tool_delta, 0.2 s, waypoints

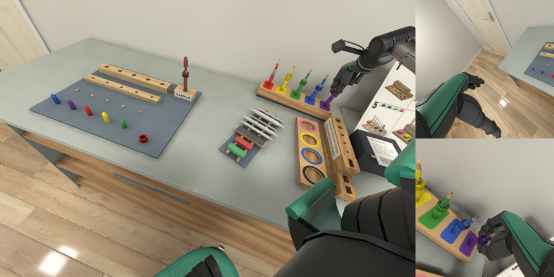R 521 295 530, 12 99 -6, 41 0 91, 14, tips 15 32 124, 24 60 126, 6 63 125, -10 40 61, -21 39 55. L -452 -80 96, 0 100 0, 76 0 -65, 96, tips 15 12 123, 21 -106 124, 4 -106 125, -13 -107 122, -28 -104 102. Base. Head -32 39. Camera 1210, 9 76 64, 99 -12 0

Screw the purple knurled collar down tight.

R500502499508499558486t502511497i499495499m499493498r500500498l500500498 L500501500500500500500 B500500500 E500500
